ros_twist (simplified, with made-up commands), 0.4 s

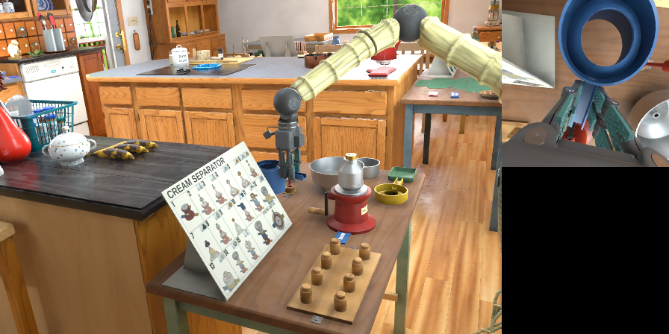R 794 -69 139, 0 0 -100, -15 -99 0, 22. Base. Camera 206 1205 668, 47 -82 -34, -88 -48 -7

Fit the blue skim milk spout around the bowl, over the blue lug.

twist: {linear: {x: -0.115, y: 0.055, z: 0.132}, angular: {x: 0.00, y: -0.01, z: -0.69}}
gripper: {position: 0.000}
cmd_vel: {linear: {x: 0.000, y: 0.000}, angular: {z: 0.000}}
